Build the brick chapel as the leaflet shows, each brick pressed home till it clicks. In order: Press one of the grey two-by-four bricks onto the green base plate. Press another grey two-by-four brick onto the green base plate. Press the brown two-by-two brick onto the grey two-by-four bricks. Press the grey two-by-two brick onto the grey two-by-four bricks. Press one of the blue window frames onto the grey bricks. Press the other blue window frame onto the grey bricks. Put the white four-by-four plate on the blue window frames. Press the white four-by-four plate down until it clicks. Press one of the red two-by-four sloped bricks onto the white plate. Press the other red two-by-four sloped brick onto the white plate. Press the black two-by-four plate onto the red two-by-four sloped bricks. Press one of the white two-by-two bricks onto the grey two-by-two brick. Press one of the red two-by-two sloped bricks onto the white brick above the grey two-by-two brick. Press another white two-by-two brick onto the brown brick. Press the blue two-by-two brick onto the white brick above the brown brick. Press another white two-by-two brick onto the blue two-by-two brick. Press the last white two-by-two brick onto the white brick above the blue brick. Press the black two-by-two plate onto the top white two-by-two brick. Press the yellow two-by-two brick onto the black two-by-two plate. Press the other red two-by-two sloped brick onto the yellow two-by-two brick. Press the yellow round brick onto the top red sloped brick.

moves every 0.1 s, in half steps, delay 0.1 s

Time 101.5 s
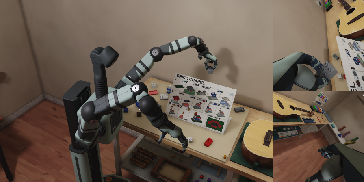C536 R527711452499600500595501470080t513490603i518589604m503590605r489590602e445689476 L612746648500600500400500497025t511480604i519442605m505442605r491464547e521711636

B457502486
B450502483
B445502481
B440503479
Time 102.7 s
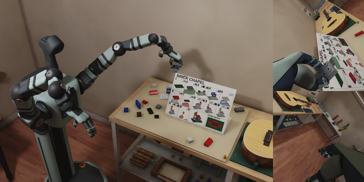C536 R435711475500600500588500453080t513490603i518589604m503590605r489590602e360689514 L554745652500600500401500516025t511480604i519442605m505442605r491464547e464711656

Lt506465484 B450502483
B458502485
B466502488
B474501491
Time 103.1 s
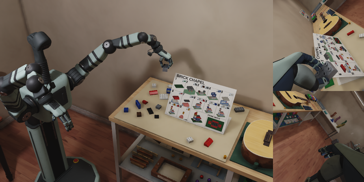C536 R414710483500600500586500449080t513490603i518589604m503590605r489590602e344689524 L542745655500600500402500520025t513480604i519442605m505442605r491464547e454711662

B483500494
B492500497
L498498498
hold
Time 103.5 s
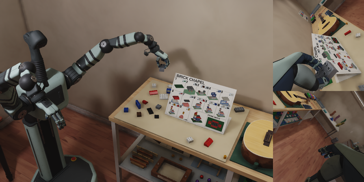C536 R408711486500600500585500448080t513490603i518589604m503590605r489590602e336690529 L538745656500600500402500521025t513480604i519442605m505442605r491464547e448711664

hold
hold
hold
hold
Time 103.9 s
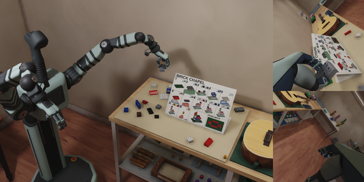C536 R408710486500600500585500448080t513490603i518589604m503590605r489590602e335689529 L538745656500600500402500521025t513480604i519442605m505442605r491464547e448711665

hold
hold
B500501500
B499505498
